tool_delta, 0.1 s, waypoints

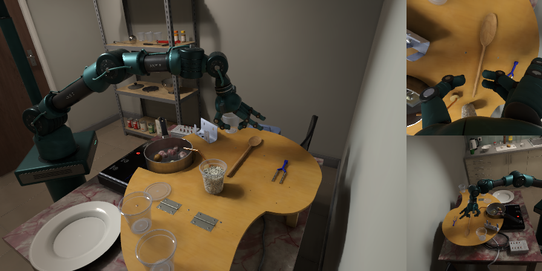R 99 416 815, 25 97 1, 91 -23 -33, 30, tips 0 -26 128, 35 103 129, 12 22 131, -12 22 131, -35 103 129. Camera 634, -2 48 88, 100 5 0

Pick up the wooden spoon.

R479530536497500520498t500502500i500500500m500501500r500501500l500500500
